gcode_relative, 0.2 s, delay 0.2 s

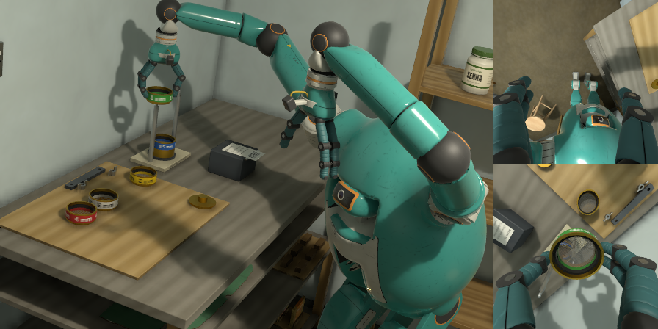R 326 -671 1053, -1 -1 -100, 98 -21 -1, 69, tips 0 -43 146, 12 43 147, -12 43 147. L 423 121 1205, 0 0 -100, 0 -100 0, 126, tips 0 75 145, 12 -74 147, -12 -74 147. Base. Camera 1378 1222 1774, -55 -74 -39, -83 53 15

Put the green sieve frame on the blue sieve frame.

T1 G91 G1 X-29.2 Y-30.9 Z-10.4 A0.0 B0.0 C0.0 S54.8
